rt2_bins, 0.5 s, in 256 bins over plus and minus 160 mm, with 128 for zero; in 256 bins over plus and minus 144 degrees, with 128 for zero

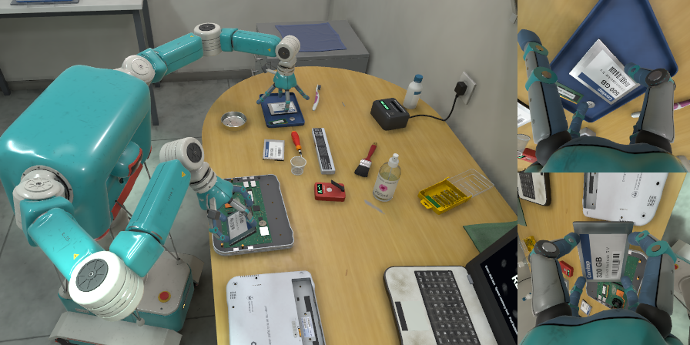R 485 -183 917, 53 0 -85, -77 41 -48, 87, tips 0 -50 123, 51 0 123, 0 50 124, -52 0 123. L 518 500 791, 0 0 -100, -35 94 0, 77, tips 0 45 123, 93 0 112, 0 -45 123, -92 0 112. Base. Camera 615 -794 1674, -10 71 -69, 99 16 3

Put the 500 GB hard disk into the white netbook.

0 128 128 128 128 128 128 109 128 128 128 128 128 128 128 128 128 128 128 128 123 130 110 128 128 128 98 128 128 128 128 128 128 128 128 128 128 128 128 128 128 128
